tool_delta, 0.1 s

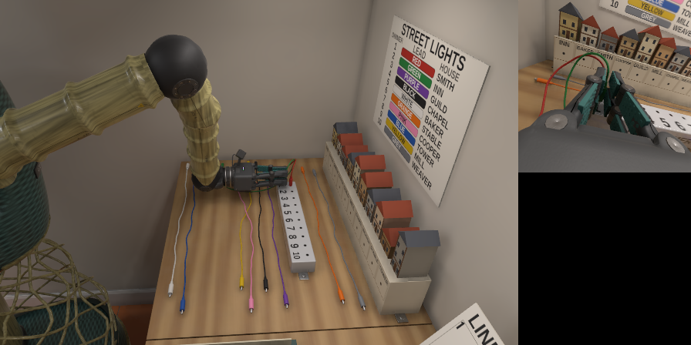R 77 639 941, 100 1 7, 7 1 -100, 9. Base. Camera 718, 1 55 83, 100 -1 0

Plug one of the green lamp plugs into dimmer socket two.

R501496499500500500491 B500500500
